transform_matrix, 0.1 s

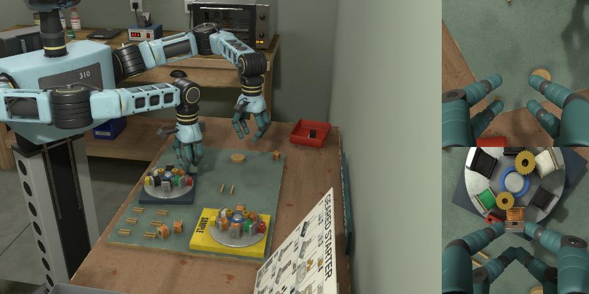R 410 168 84, 0 -1 -100, -94 33 -1, 18, tips 19 -18 130, 19 17 130, -19 5 130, -19 -4 131. L 484 363 130, 1 0 -100, -98 -18 0, 30, tips 18 23 131, 19 -23 131, -19 -23 131, -19 23 131. Base. Camera 1252 -618 733, -60 66 -46, 74 67 -1
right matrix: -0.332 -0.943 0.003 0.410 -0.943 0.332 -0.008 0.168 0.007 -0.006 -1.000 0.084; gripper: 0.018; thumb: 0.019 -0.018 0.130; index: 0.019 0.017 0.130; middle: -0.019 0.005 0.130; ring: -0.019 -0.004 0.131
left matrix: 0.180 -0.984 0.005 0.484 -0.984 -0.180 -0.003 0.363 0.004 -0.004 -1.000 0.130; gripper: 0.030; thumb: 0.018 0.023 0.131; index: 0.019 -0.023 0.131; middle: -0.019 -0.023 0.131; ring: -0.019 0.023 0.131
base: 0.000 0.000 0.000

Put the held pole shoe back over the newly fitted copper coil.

right matrix: -0.332 -0.943 0.003 0.410 -0.943 0.332 -0.008 0.168 0.006 -0.005 -1.000 0.077; gripper: 0.003; thumb: 0.019 0.011 0.116; index: 0.019 -0.027 0.095; middle: -0.019 -0.033 0.095; ring: -0.019 0.036 0.093
left matrix: 0.180 -0.984 0.005 0.484 -0.984 -0.180 -0.003 0.362 0.004 -0.004 -1.000 0.130; ring: -0.019 0.022 0.131
